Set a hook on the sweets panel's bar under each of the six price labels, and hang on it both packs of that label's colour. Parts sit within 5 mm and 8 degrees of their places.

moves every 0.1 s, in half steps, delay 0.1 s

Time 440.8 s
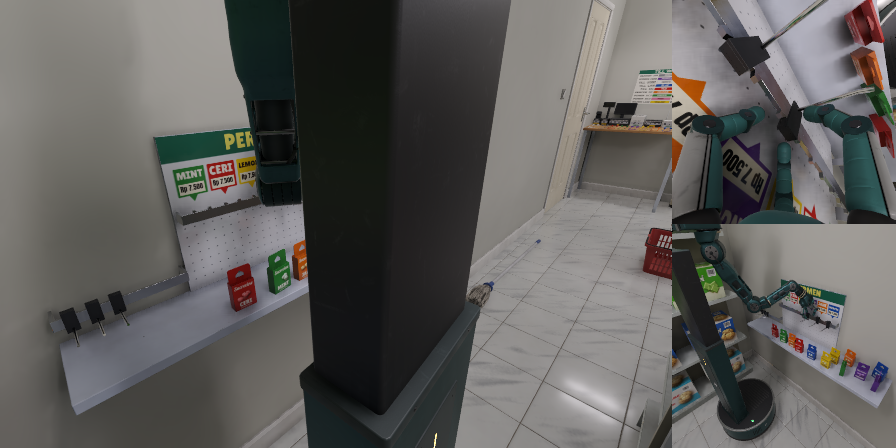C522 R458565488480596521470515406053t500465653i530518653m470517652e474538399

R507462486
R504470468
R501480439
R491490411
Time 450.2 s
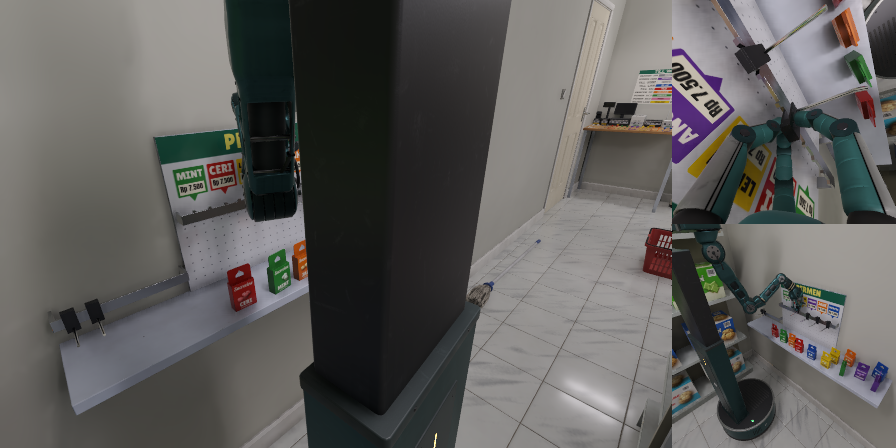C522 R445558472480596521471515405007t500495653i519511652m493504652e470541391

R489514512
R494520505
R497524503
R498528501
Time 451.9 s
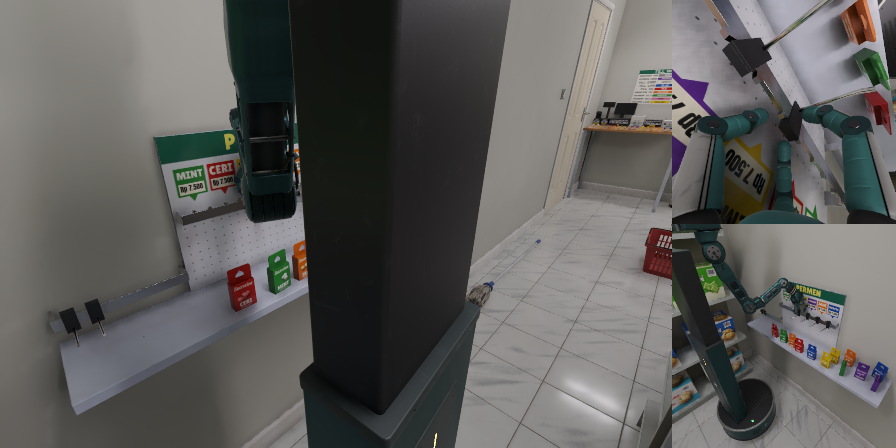C522 R443566474480596521470515406051t500466652i530517652m471517652e470542389

R499498498
R500484497
R503468497
R506460495
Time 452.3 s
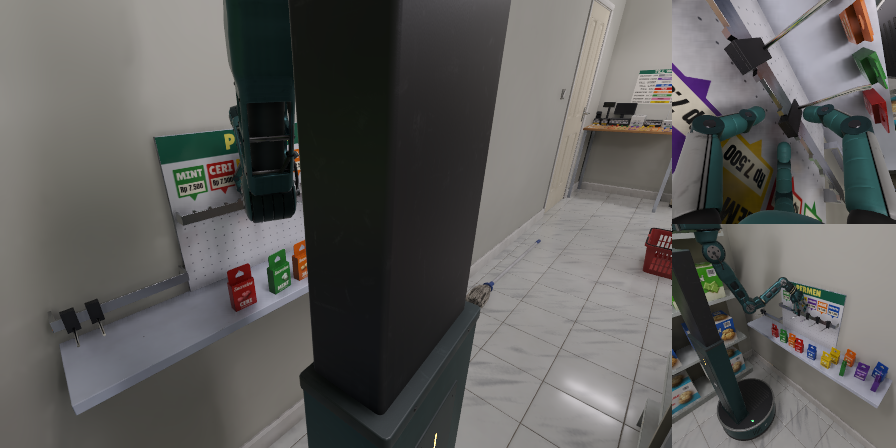C522 R443563473480596522470515406052t500466652i530517653m470517653e470541390

R508460485
R509460464
R505462441497500500500
R486472415
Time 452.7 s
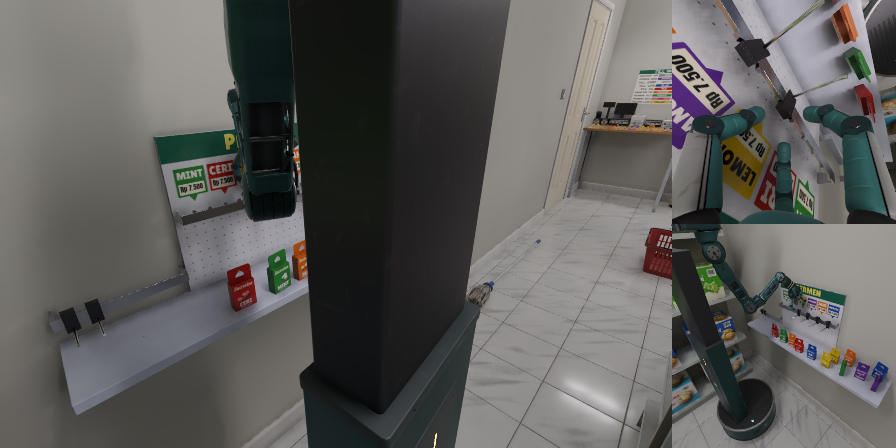C522 R445555466480596521470515406052t500466652i530517653m470517653e470542388

R463484397
R446502392497500497500
R432514395
R423522402496500498500
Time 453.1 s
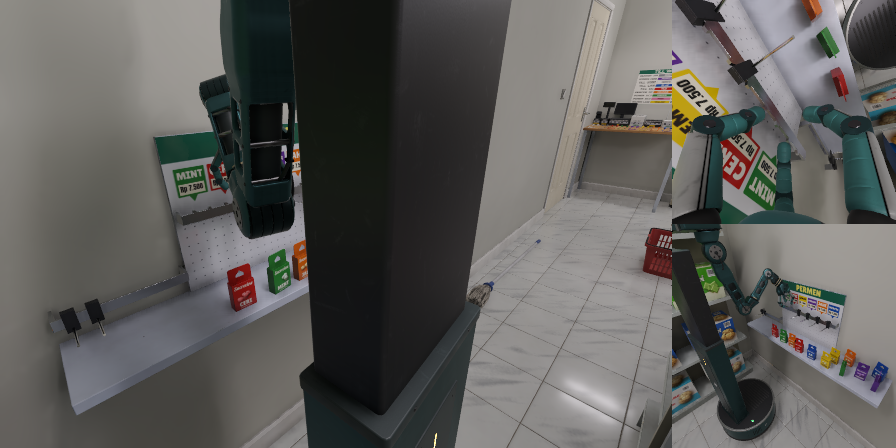C522 R433554442481596521470514406052t500466652i530517653m470517653e469545376

R418528409496498498500
R415534415496498498500
R411538418496500498500
R407540424
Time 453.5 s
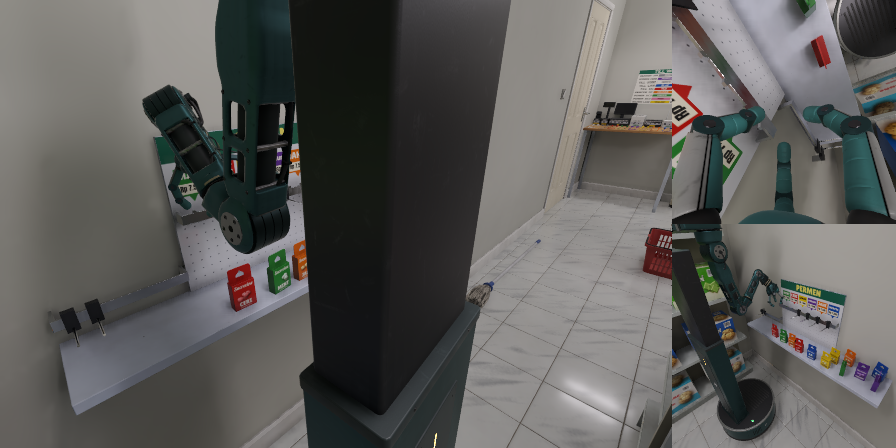C522 R417560426483597519470513405052t500466652i530517653m470517653e466546369

R404542429496500498500
R403546435
R402548439
R401552445497498500500
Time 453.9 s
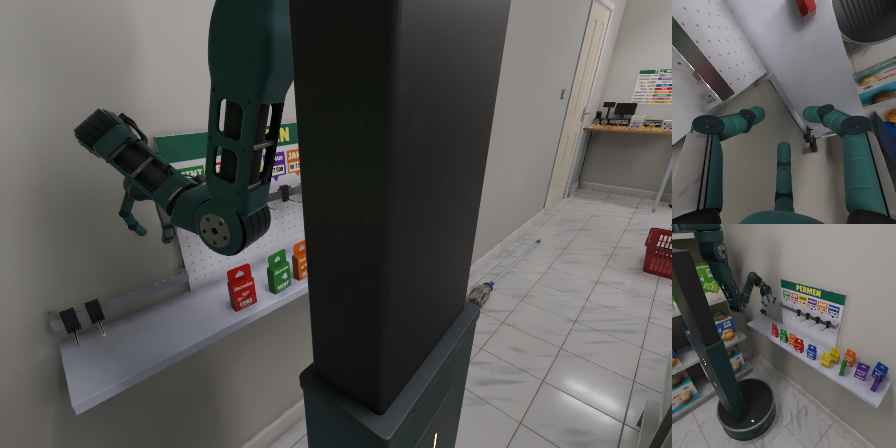C522 R394571410484597518470512405053t500466652i530517653m470517653e458544367

R401554447
R402560452497500500500
R407562458497500500500
R419562466
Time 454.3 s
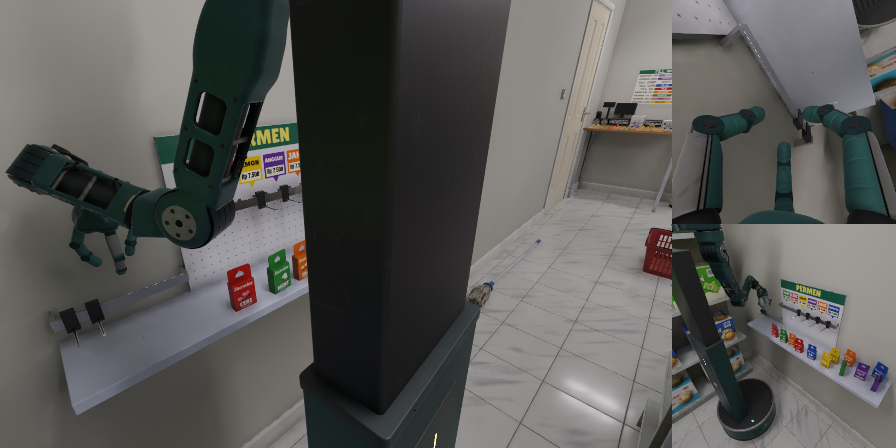C522 R376583401485598516471512405053t500466652i530517653m470517653e444539365

R433558473497500500500
R455548483
R471534490
R488518495
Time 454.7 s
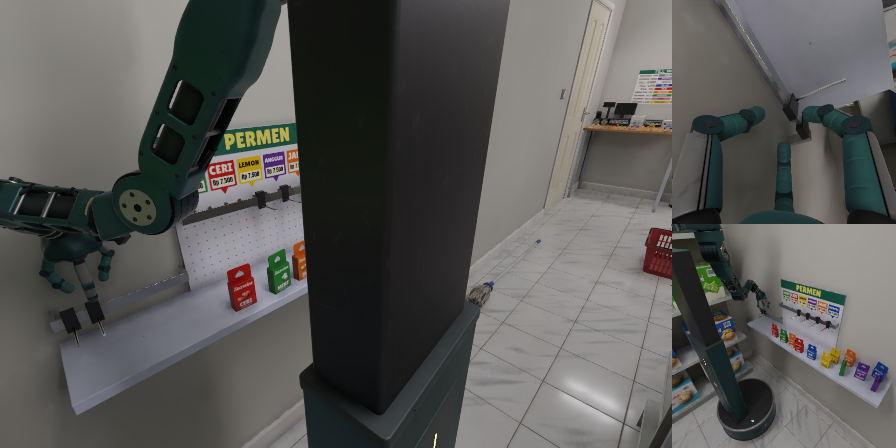C522 R365594397486598515470511405053t500466652i530517653m470517653e433533364

hold
hold
R501500502
hold
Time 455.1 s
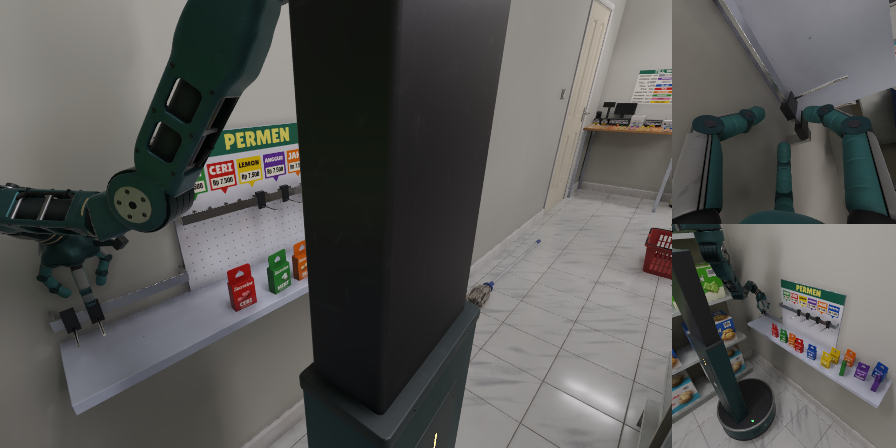C522 R365594396486598515471510405053t500466652i530517653m470517653e433533364

hold
R498520504500498500500t500505500i495497500m505497500
R498538507
R497542505t500505500i495497500m505497500
R495538504t500505500i495497500m505497500
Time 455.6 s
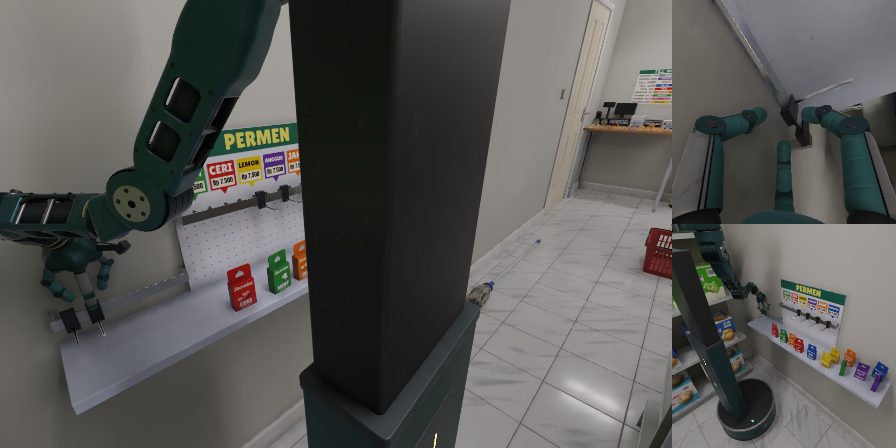C522 R364599397486598515471510405044t500470652i526515653m474515653e432532365

R495528504t500505500i495497500m505497500
R497514505t500505500i495497500m505497500
R500506503t500505500i495497500m505497500
R500502500t500505500i495497500m505497500
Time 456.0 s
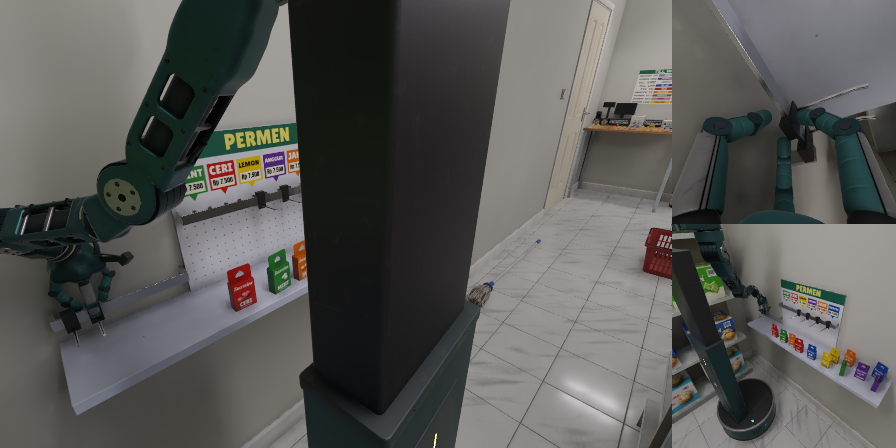C522 R364604398486598515471510405032t500476652i521512653m479512653e430530366

Rt500505500i499500499m505497499
Rt500505500i500500499m505497499
Rt500505500m505497500
R498500501t500505500
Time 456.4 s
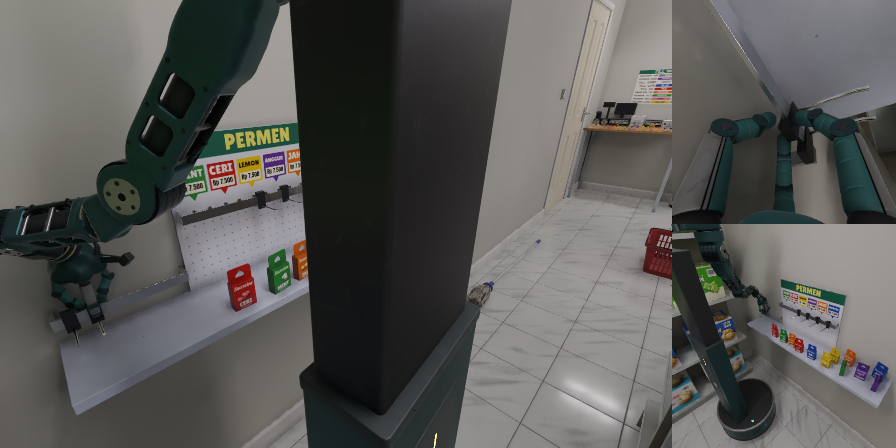C522 R364604398485598515471510405023t500482652i521512653m485509652e430530366

Rt500505500m504498500
Rt500505500m505497500
Rt500505500m505497500
Rt500505500m505497500
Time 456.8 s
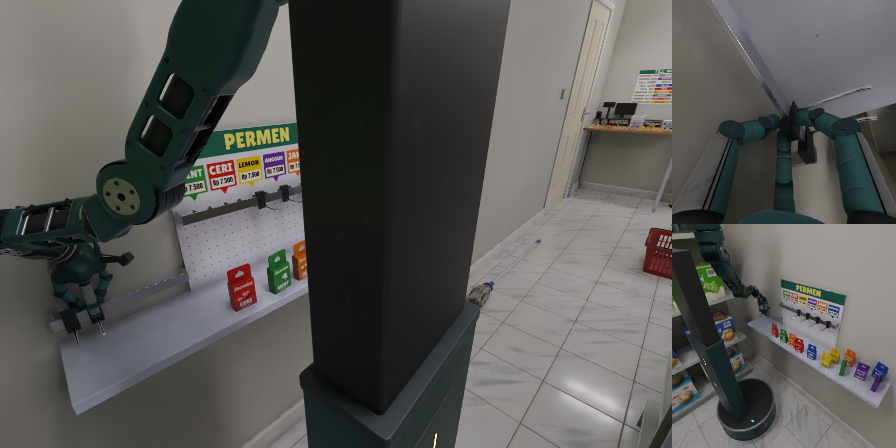C522 R364604398485598515471510405015t500489652i521512653m490506653e430530366

Rt500505500m505497500
Rt500505500m505497500
Rt500502499i496498499m504498498
Rt500505496i492495496m508496494
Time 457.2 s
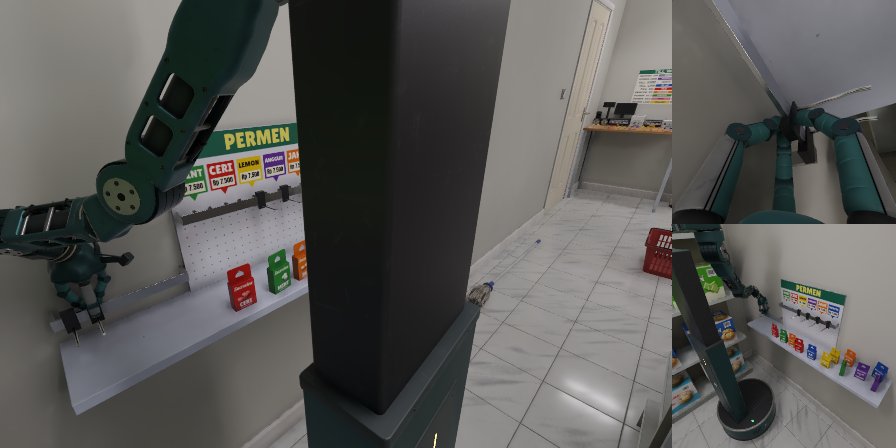C522 R364604398485598515471510405009t500492653i520512652m494504653e430530366

Rm507496494
Rt500506496i491495496m508495494
Rt500507497i490494496m509495494
Rt500507497m510494494
hold
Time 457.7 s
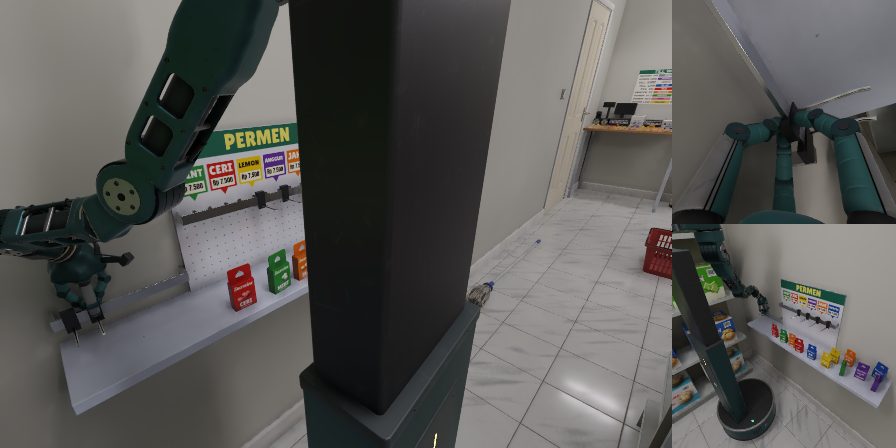C522 R364604398486598515471510405008t500493652i519511652m494504652e430530366

Rt500507496
R498496501
R500480500
R500462500
R500448500t500508496i488493495m511493493
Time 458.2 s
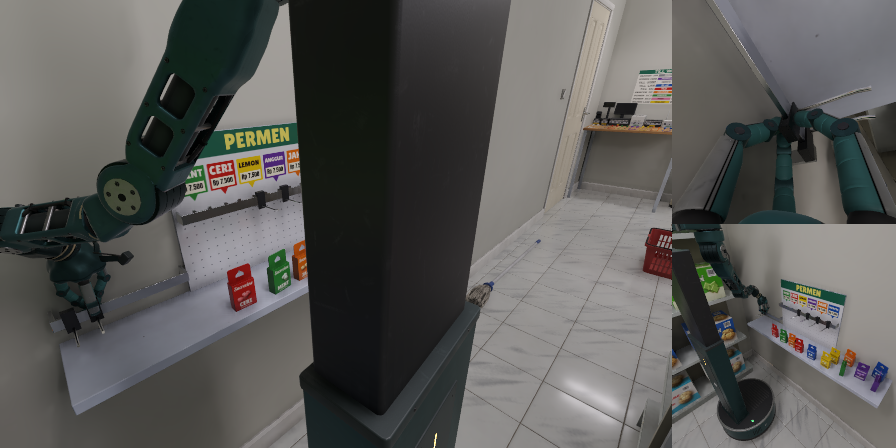C522 R364600398485598515471510405008t500493652i519511652m494504652e431531365

R501440502t500509495i487492494m513493492
R508430506t500510494i485492493m514492490
R520422512500500500500
R543414524501500502500
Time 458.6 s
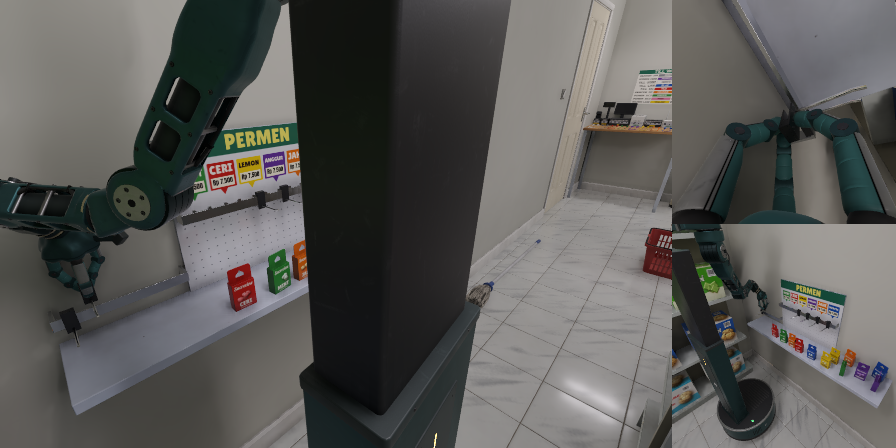C522 R365588399485598515471510405007t500493651i519511652m494503652e435534366

R569412536m514492491
R588420549501500502500
R596434555503500500500
R601446561503500500500
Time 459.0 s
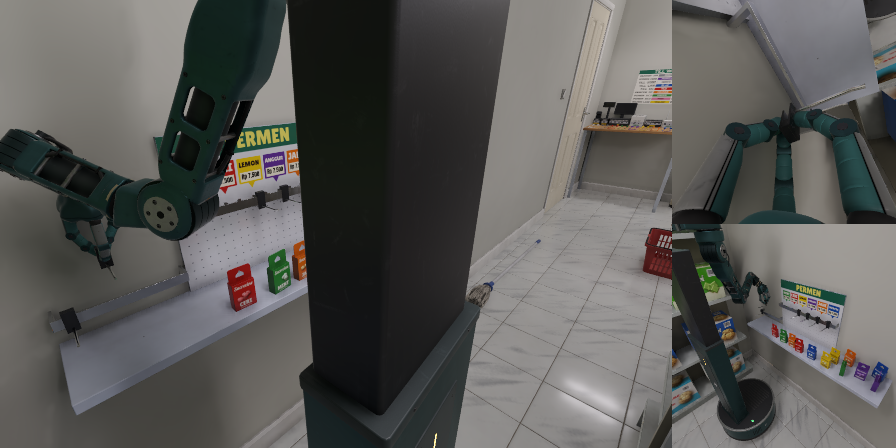C522 R379570407483597516471511405007t500493651i519511652m494503652e446540368

R601454564503500500500
R602462568503500500500
R602468571504500502500
R600474575
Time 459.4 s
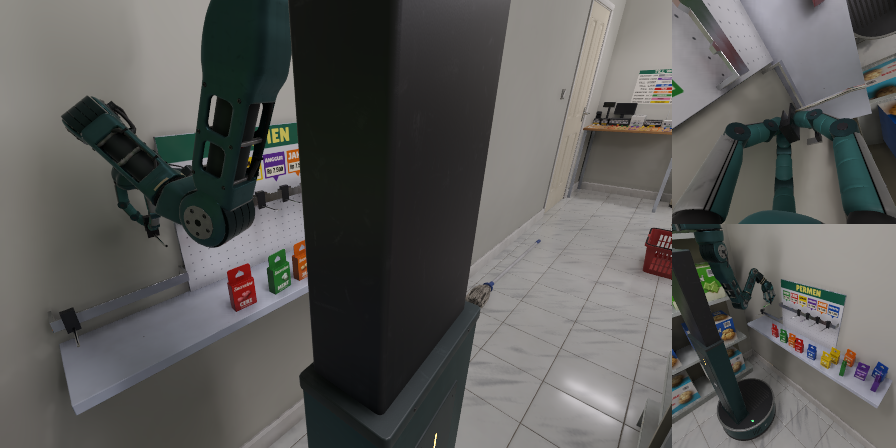C522 R403560423481597518472512405007t500493651i519511652m494503652e458544371

R598478582503502500500
R592486587503502500500t500508496i488493495m512493493
R586494590504500502500t500507496i489494495m511494493
R571502587t500508496i488493494m512493492
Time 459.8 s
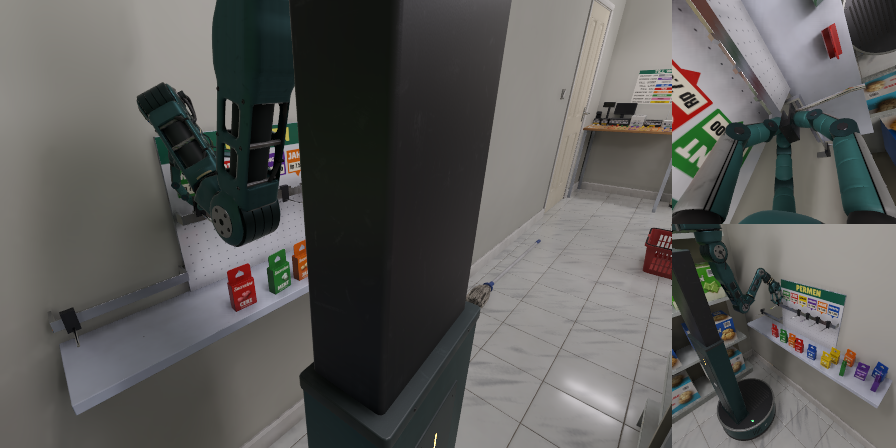C522 R423557441480596520471513405007t500493651i519511652m494503652e465544376

R551506580t500510495i486492493m514492491
R530508564503500500500
R515510545
R505506522
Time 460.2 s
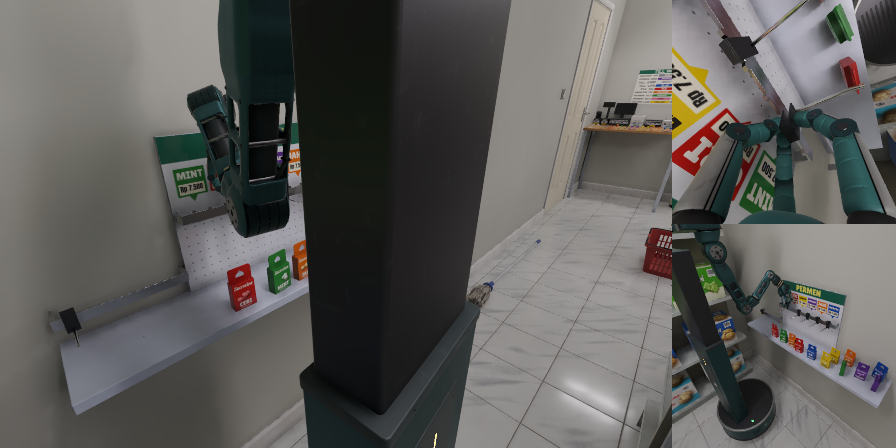C522 R431559455480596520471514405007t500493651i519511652m494503652e467544381

Rt500507496i490494495m510494494
R500498500
R500500500
R498500501
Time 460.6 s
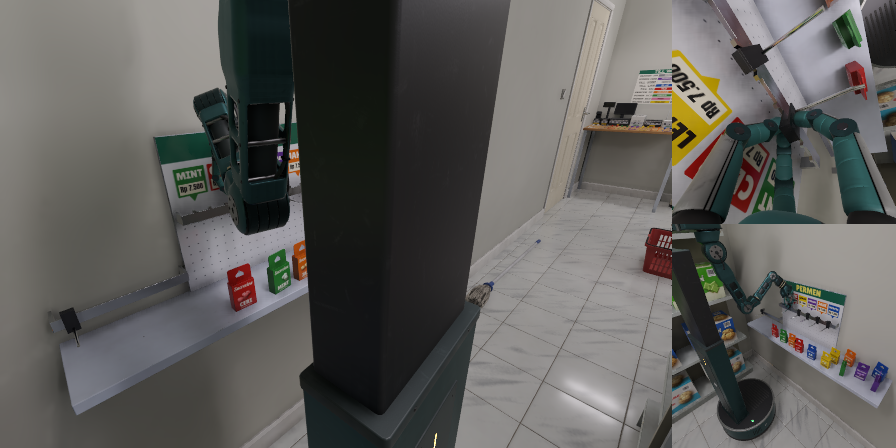C522 R431559456480596521471514405007t500493651i519511652m494503652e467543381

R489500509500502500500
R483502517t500507497
R483508517
R488514510
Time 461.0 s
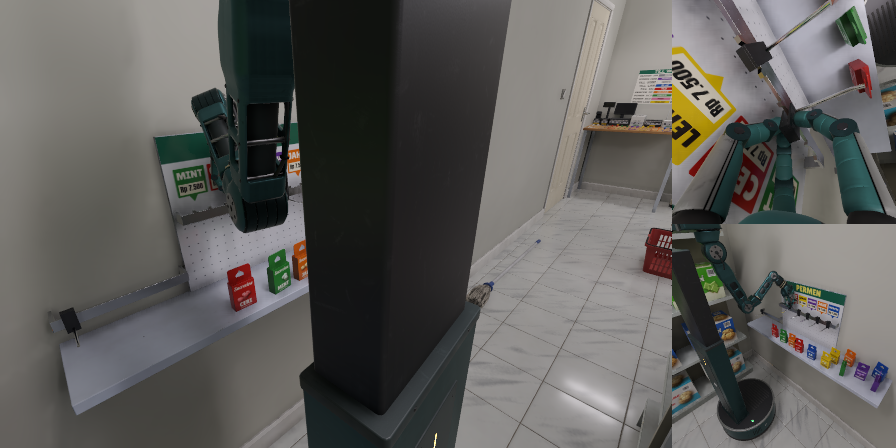C522 R429559458480596521470514406007t500493652i519511652m494503652e465543383

R494520505501500502500
R497526503t500507496
R498528501t500508496i488493495m512493493
R498528501t500509495i487492494m513492492
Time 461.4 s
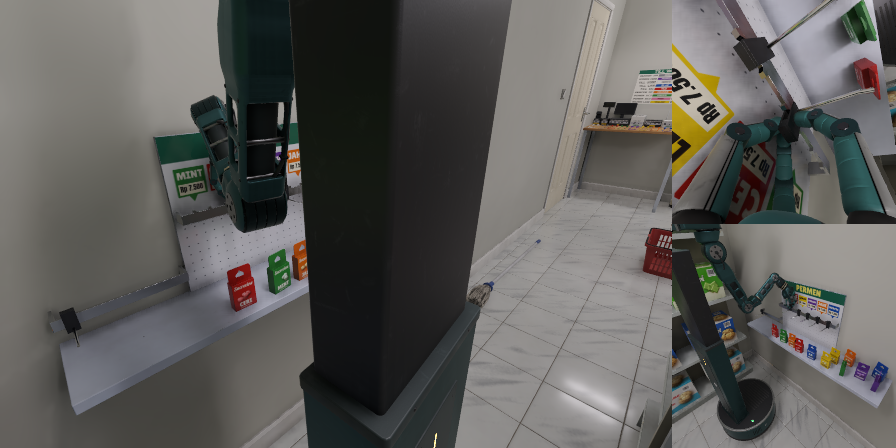C522 R428564459480596521470515406008t500493652i519511652m494503652e466543382

R498522501t500511494i485492493m514492490
hold
Rt500507496i490494496m510494494
Rt500508496i488493495m511494493
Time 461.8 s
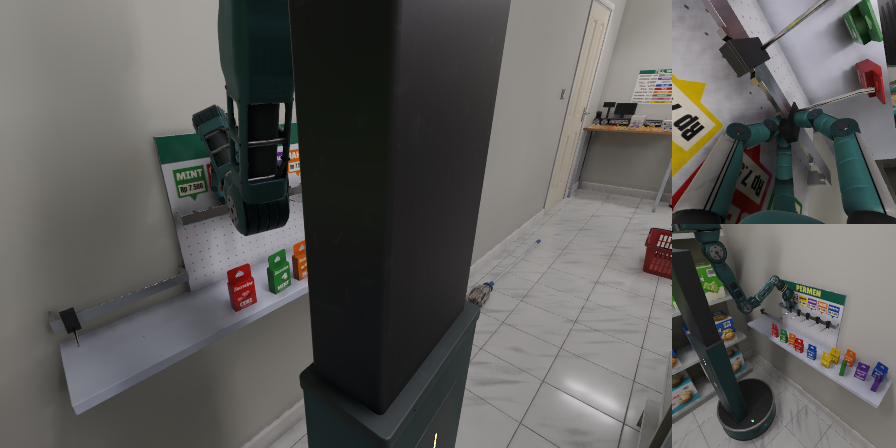C522 R428567459480596521470514406007t500493652i519511652m494503652e467544381

hold
Rt500500498i493496497m504498496
Rt500485501i503502500m488507500
Rt500477501i510506501m478513501
Rt500478501i511506501m476514501
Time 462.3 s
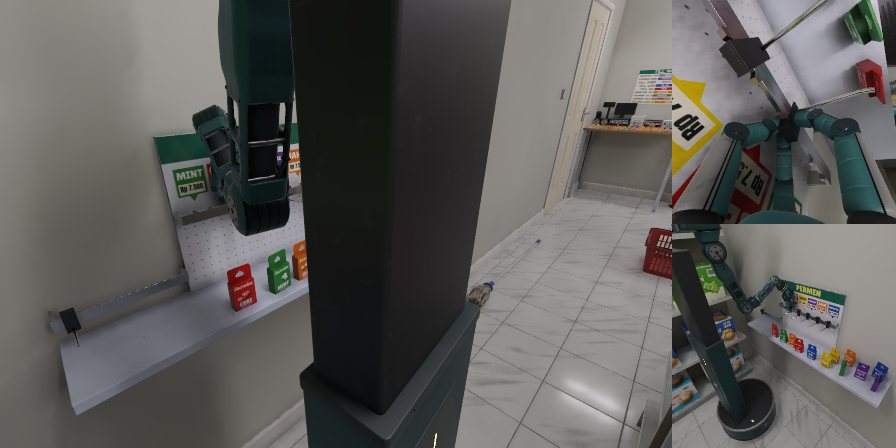C522 R428567459479596521470515406024t500481652i522513652m486508652e467544381

Rt500485500
Ri504502500m493504500
hold
R500496500
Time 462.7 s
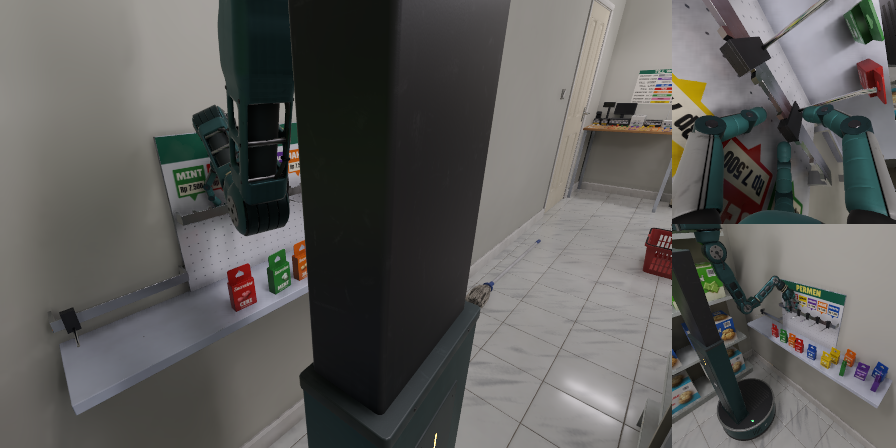C522 R428567459479596521470515406052t500466653i530517652m471517652e467544381

R502484499
R502468496
R505460493
R507458486
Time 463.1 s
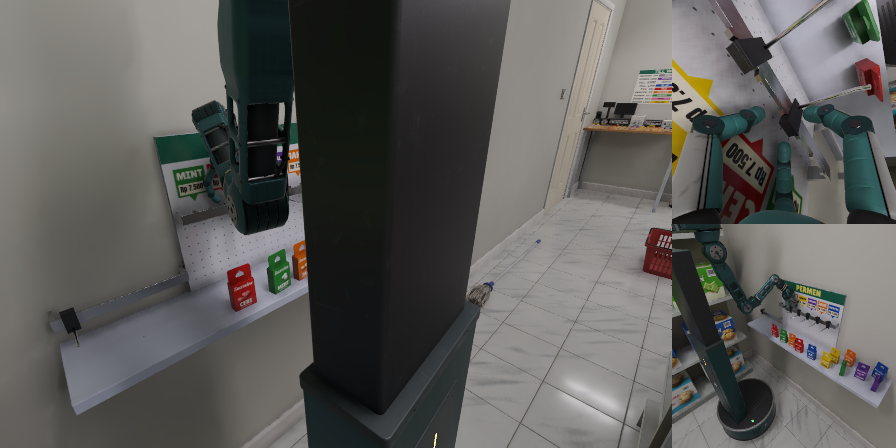C522 R428562459479595521470515406052t500466653i530517652m470517653e466543382

R504460468
R495462447497500500500
R472474427496500501500
R448490413496500501500
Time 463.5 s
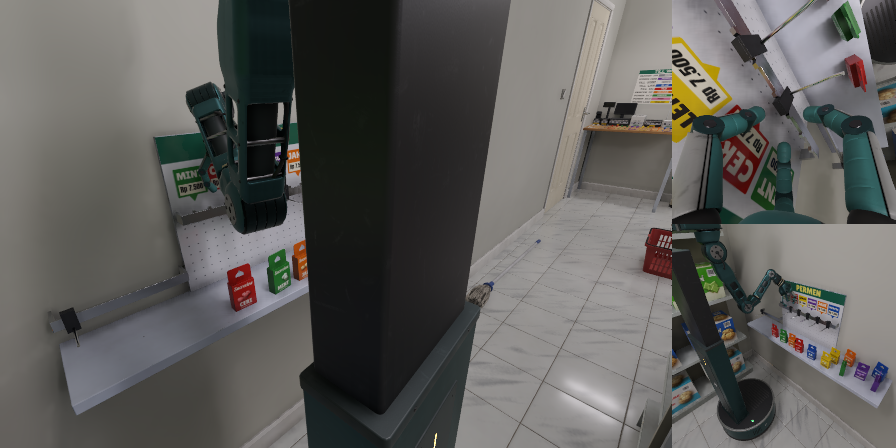C522 R428554451479596521470514406052t500466653i530517652m470517653e465543380

R428508409494498500500
R417520410493498501500
R411530416493498501500
R409538420493498501500
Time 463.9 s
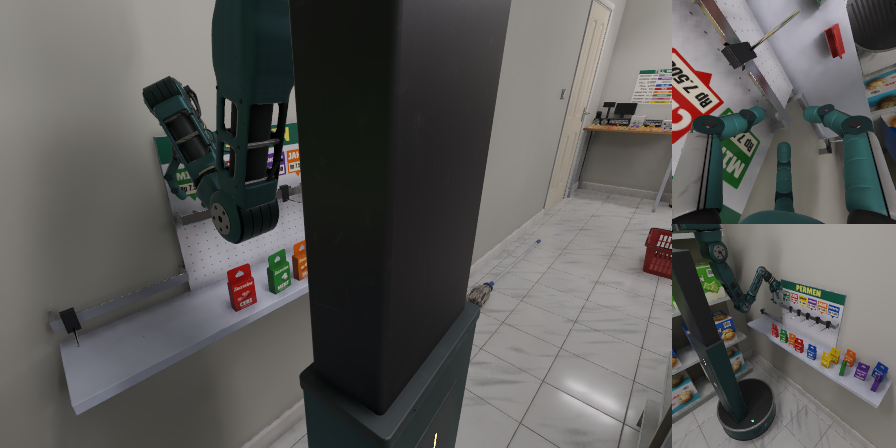C522 R413556431478596517471511405052t500466653i530517652m470517653e460544373

R410542424494498502500
R411544428494500502500
R410548430494498502500
R411550431493498504500
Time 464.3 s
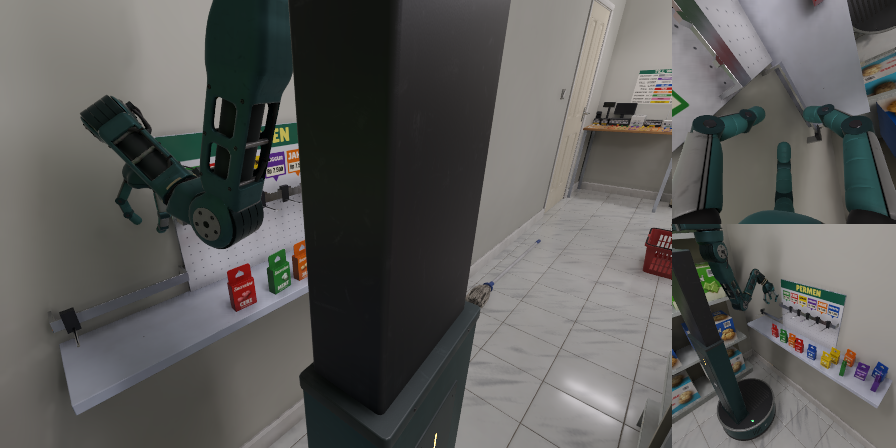C522 R393565415478597514471507404052t500466653i530517652m470517653e454542369

R411554434493498504500
R410560437493498501500
R412564438494498502500
R416566443494500502500
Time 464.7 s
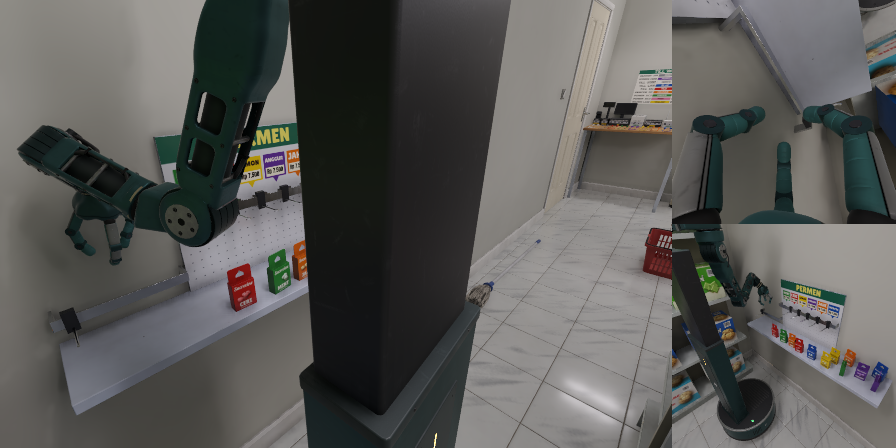C522 R374578401477597509472502404052t500466653i530517652m470517653e444539366

R428566451
R439560462497498503500
R458548475497498503500
R474534485
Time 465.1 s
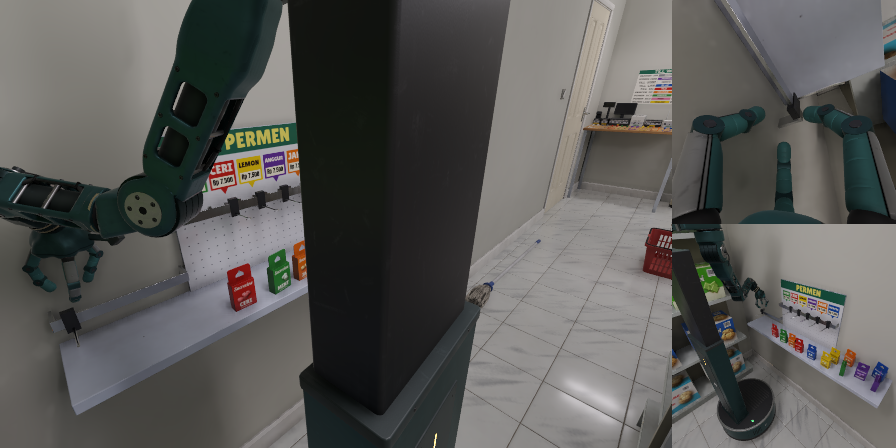C522 R358592390476597506473500404052t500466653i530517652m470517653e433533364

R489518493
hold
hold
hold
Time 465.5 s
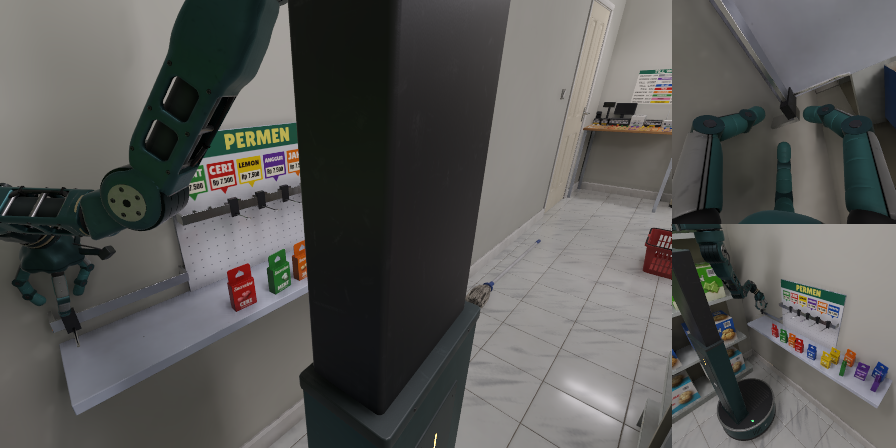C522 R357594389476597506473499404052t500466653i530517652m470517653e432532364

hold
R498518501t500505500i496498500m504497500
R498534504499498498500
R498536507t500505500i496498500m504497500
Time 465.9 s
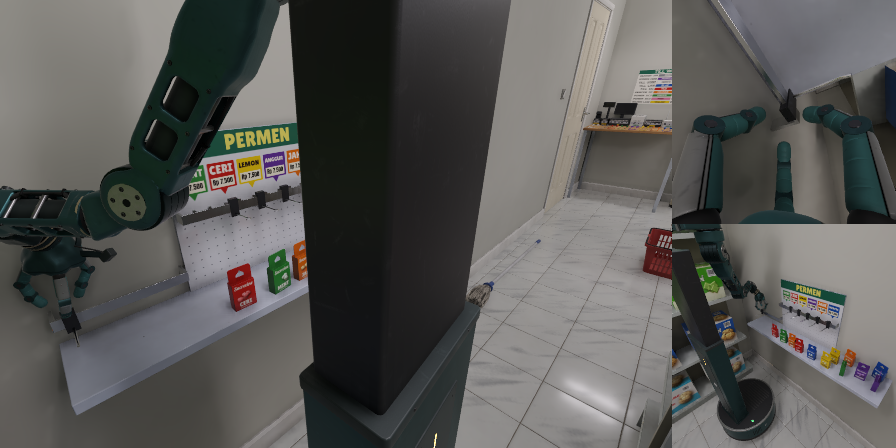C522 R357599390476597505474499403045t500470652i527516652m473515653e431531364

R499526508t500505500i496498500m505497500
R499514508t500505500i496498500
R498506504t500505500i496498500m505497500
R498502501t500505500i496498500m505497500
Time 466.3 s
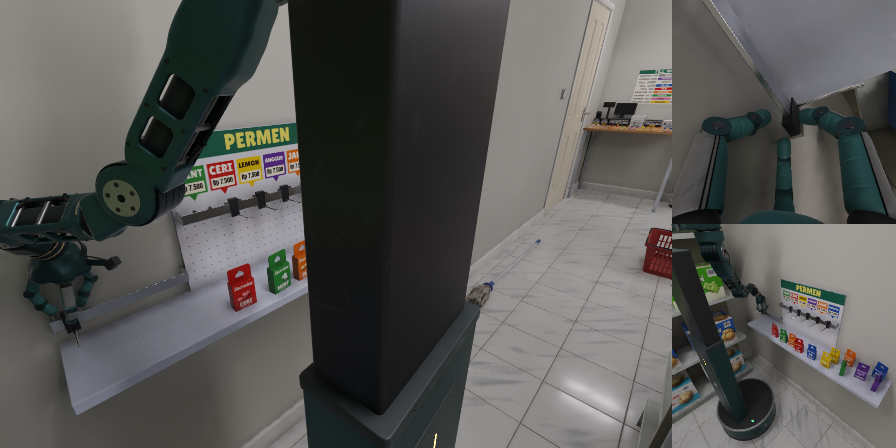C522 R356602391476597505474499404035t500475652i524514652m478513653e430530365

R500502500t500505500i496498500m505497500
R500502500t500505500i496498500m505497500
R500504500t500505500i496498500m505497500
R498506501t500505500i499500500m505497500
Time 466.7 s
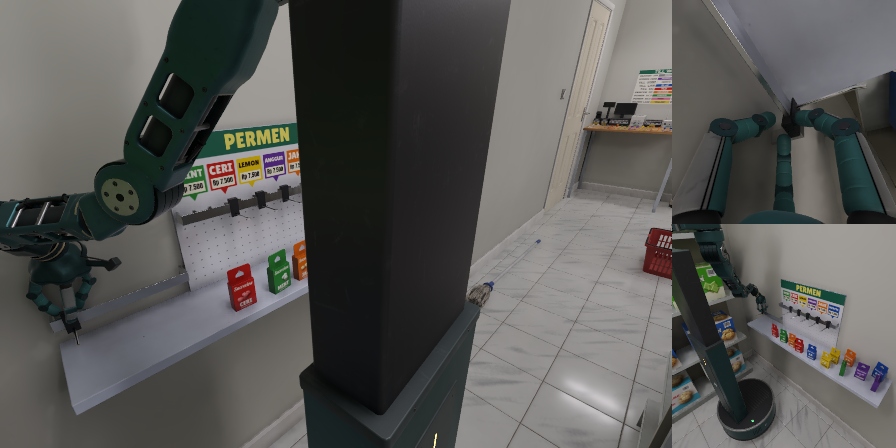C522 R357603391476597505474499403024t500481652i520512653m483510653e429530365

R498506501t500505500m505497500
R498504501t500505500m505497500
R497504500t500505500m505497500
R496504498t500505500m505497500
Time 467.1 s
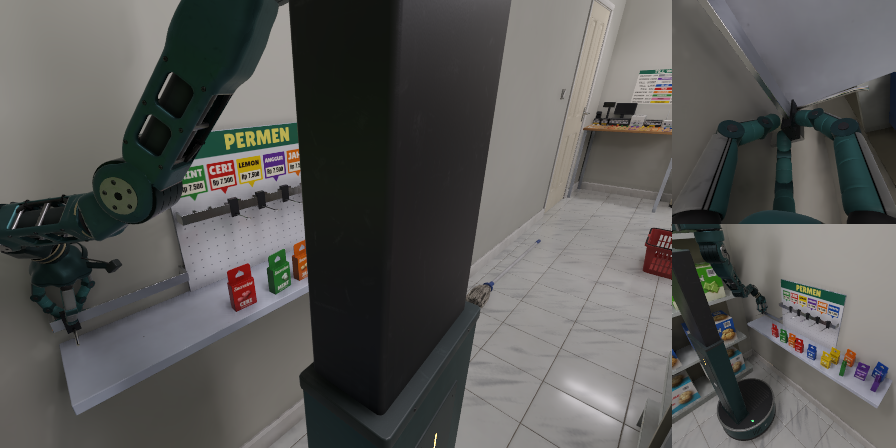C522 R356604391476597505474499404015t500488653i521512653m490506653e429530365

R497504497t500505500m505497500
R499504498t500505500m505497500
Rt500505500m505497500
Rt500503498i495497498m505497497
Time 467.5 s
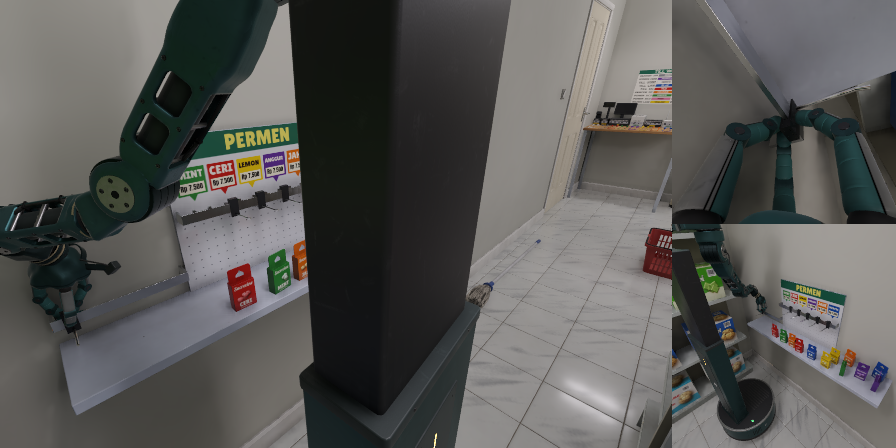C522 R356604391476597505474499403010t500492653i521512653m493504654e428529365

Rt500506496i490494496m509495493
Rt500504496i492495496m507496494
Rt500505496i491495496m508495494
Rt500506497i490494496m510494494
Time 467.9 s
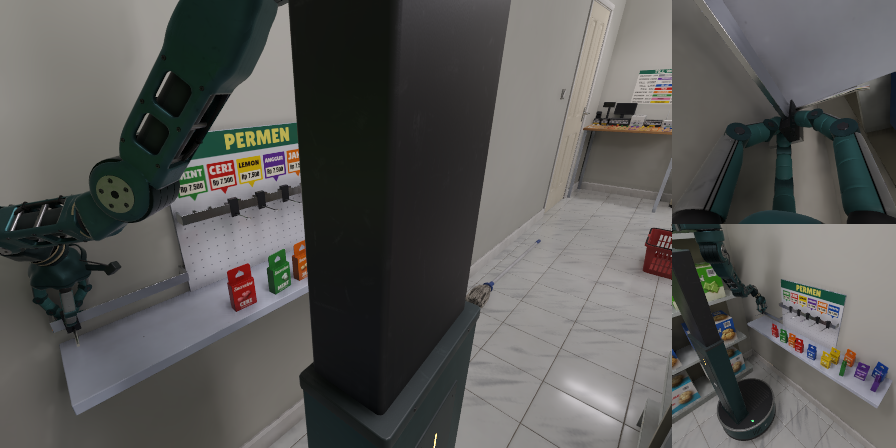C522 R356604391476597505474499403008t500492651i519511652m494504652e428529365

Rt500507497i490494496m510494494
hold
hold
R500478500
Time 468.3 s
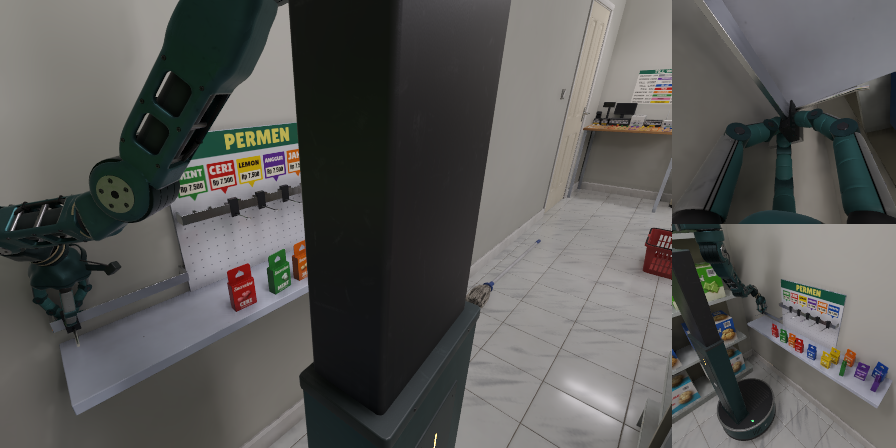C522 R356604391476597505474499403008t500493652i519511652m494504652e428529365

R500458500
R498444501t500508495i488493494m512493492
R501438502t500509495i487492494m513492491
R509426505t500510494i485491493m515491490
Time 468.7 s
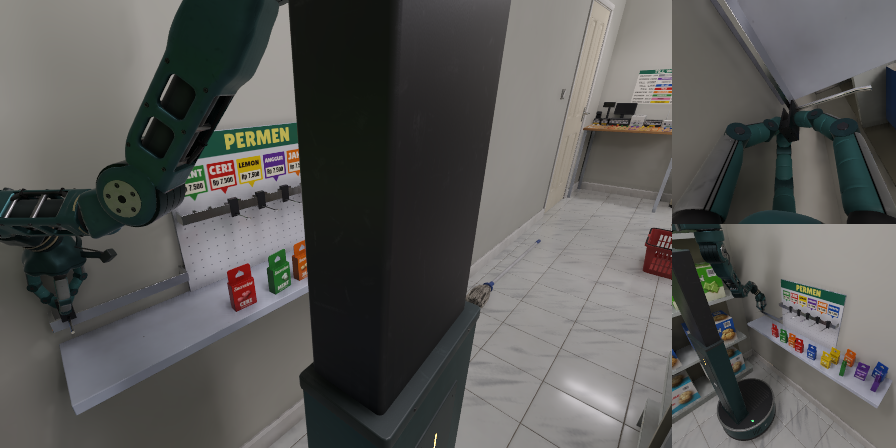C522 R356592391476597505474499403007t500493651i519511652m494503652e431531365

R523414512501500502500
R548406523
R574408535501500502500
R591418546501500502500
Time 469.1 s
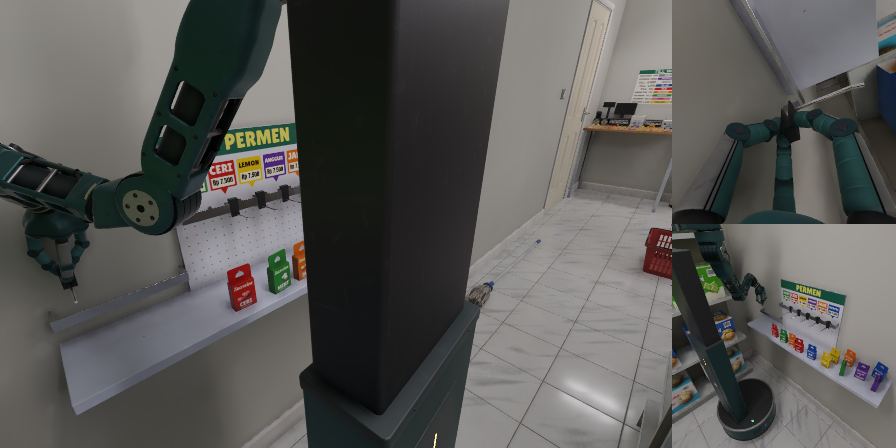C522 R365574395474596506474499404007t500493651i519511652m494503652e438536366

R600432554503500500500
R605444560503500500500
R605454566504500502500
R605462572
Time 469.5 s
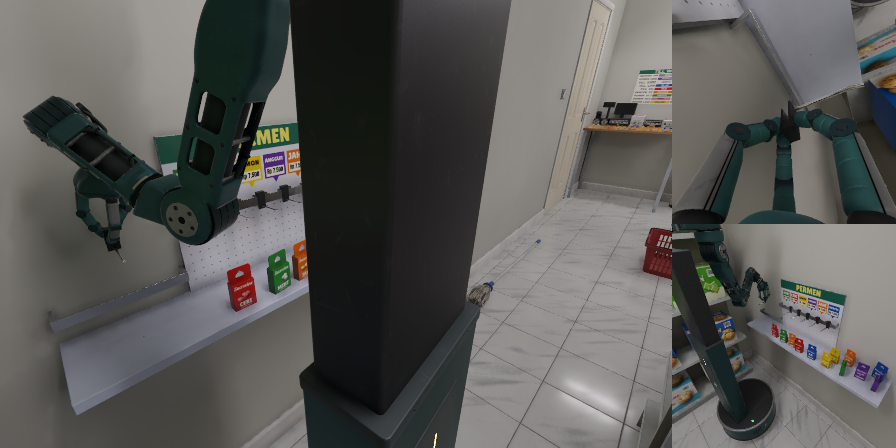C522 R387561408472596508474501404007t500493651i519511652m494503652e451542369

R604470577503500500500
R600480585504500502500
R594490591
R576498590t500506497i490494496m510494494
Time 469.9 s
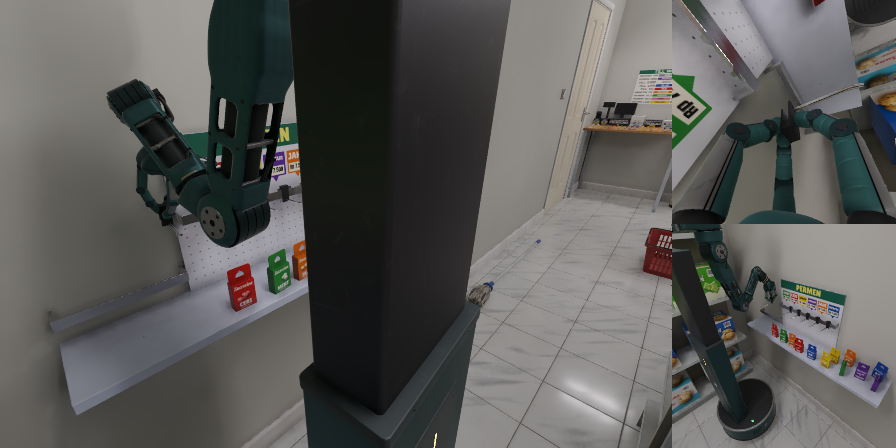C522 R408557426471595510474502403007t500493651i519511652m494503652e461544373

R555506584503502500500
R533510567t500507496i489493494m512493492
R517510546503500500500t500509495i487492493m513492491
R506506523t500508496i488493494m512493493
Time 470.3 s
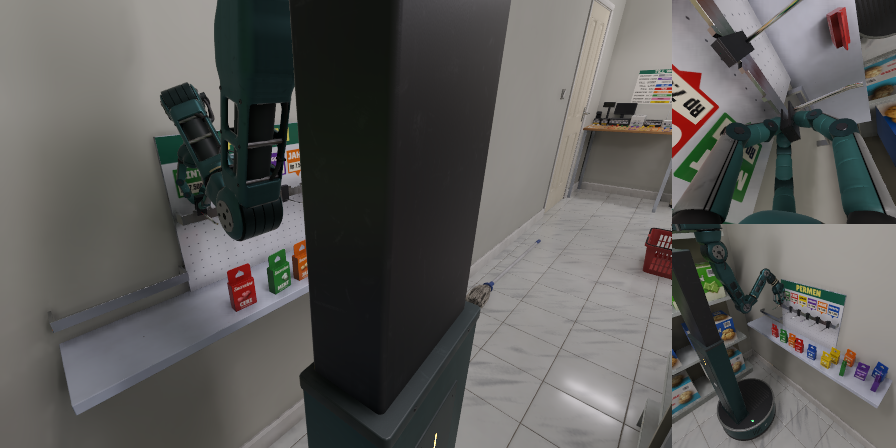C522 R416558440470595510474502404007t500493651i519511652m494503652e464544378

Rt500506497i490494496m510494494
R500500500
Ri490494495
hold
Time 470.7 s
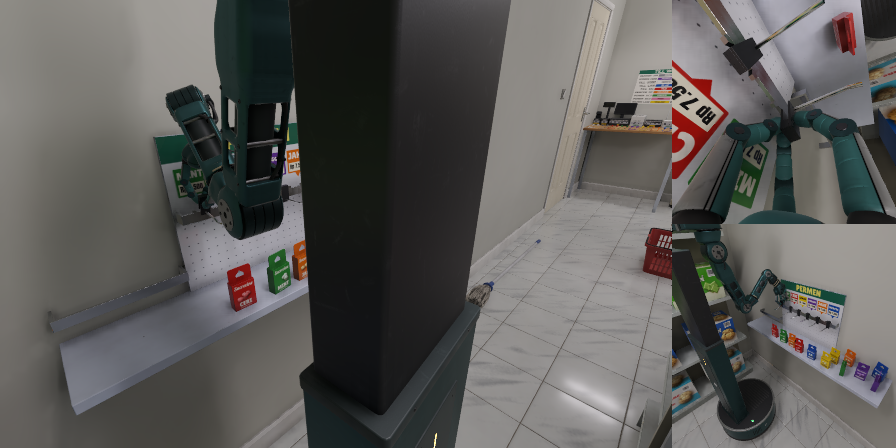C522 R417559441470595511474503404007t500493651i519511652m494503652e464544378

hold
hold
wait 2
R491500508
R480502517
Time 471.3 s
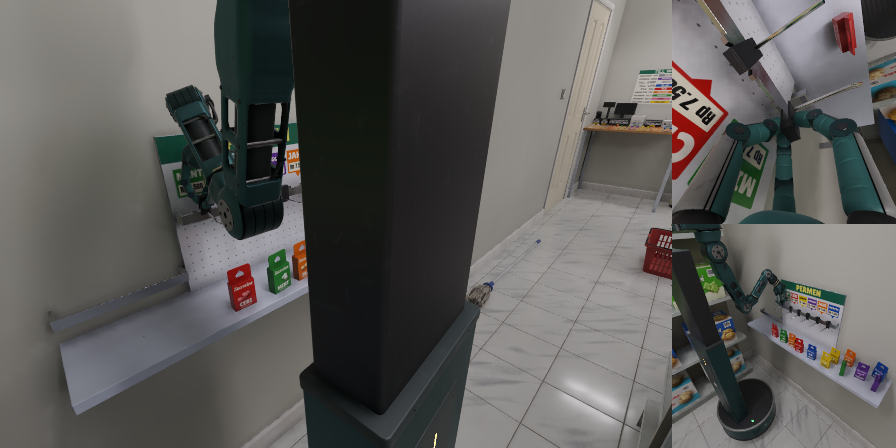C522 R416559442470595511474503404007t500493651i519511652m494504652e464544379

R479506518
R485512513500500503500
R492520506
R500526503
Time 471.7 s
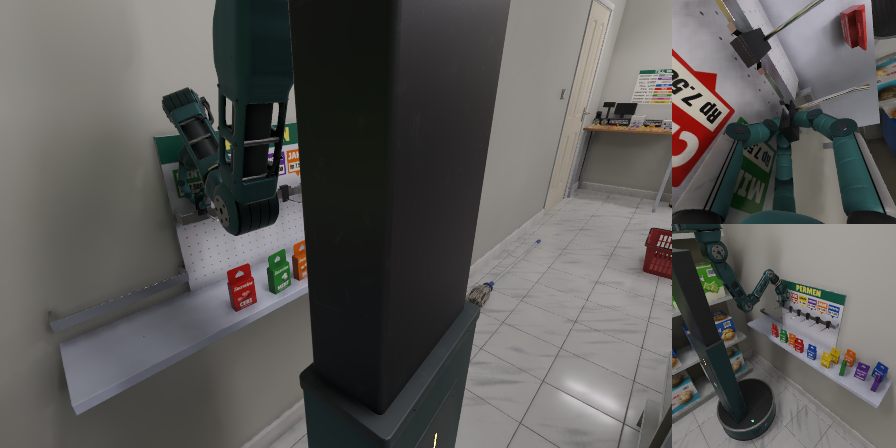C522 R413561444470595511474502404008t500493652i519511652m494504652e463543380

R500530503t500508496i488493495m512493492
R498530501t500509495i487493494m513492491
R498522501t500510494i486492493m515491490
Ri486492494
